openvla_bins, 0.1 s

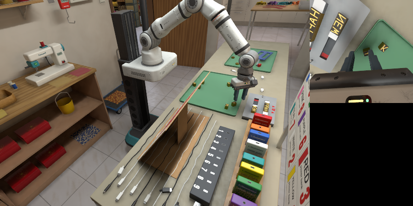R 463 -27 945, 10 80 59, -99 16 -6, 34. Base. Camera 642, -9 -80 -59

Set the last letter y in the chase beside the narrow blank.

126 131 131 128 119 122 79 128 128 128
